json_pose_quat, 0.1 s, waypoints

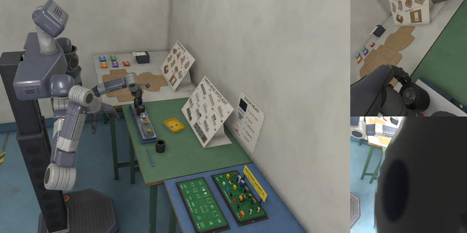R 211 -231 367, 0 0 -100, 68 73 1, 96, tips 15 -12 123, 21 106 124, 4 106 125, -13 107 122, -28 104 102. L 491 362 90, 1 -1 -100, -42 -91 0, 60, tips 15 -10 125, 23 -85 125, 6 -85 125, -10 -41 65, -21 -39 59. Base. Camera 163 -1233 1106, 29 77 -57, 95 -31 7
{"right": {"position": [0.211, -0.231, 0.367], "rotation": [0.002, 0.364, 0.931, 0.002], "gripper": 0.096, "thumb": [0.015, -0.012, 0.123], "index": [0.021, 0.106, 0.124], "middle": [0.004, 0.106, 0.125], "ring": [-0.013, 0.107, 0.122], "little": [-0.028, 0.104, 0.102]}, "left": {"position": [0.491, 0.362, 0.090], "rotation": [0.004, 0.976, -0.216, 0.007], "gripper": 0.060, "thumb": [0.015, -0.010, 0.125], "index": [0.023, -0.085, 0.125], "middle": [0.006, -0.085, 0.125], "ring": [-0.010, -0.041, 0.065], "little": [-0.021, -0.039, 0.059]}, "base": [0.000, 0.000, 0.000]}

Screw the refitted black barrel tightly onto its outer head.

{"right": {"rotation": [0.002, 0.367, 0.930, 0.004]}, "left": {"position": [0.491, 0.360, 0.089], "rotation": [0.001, 0.990, -0.144, 0.002], "gripper": 0.053, "thumb": [0.015, -0.013, 0.124], "index": [0.023, -0.082, 0.125], "middle": [0.006, -0.081, 0.125], "ring": [-0.010, -0.040, 0.066], "little": [-0.021, -0.039, 0.060]}}
